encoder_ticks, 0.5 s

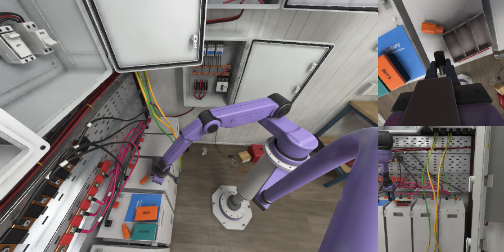R joints 16 -84 85 58 -23 24 53, 359 441 63, 24 17 -96, 57 -82 0, 24. Camera 41 488 775, 53 -44 -72, -64 -77 0
2228,1093,3013,2711,1782,2324,2655,24

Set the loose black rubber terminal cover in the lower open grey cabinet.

2238,1083,2974,2739,1792,2336,2646,20
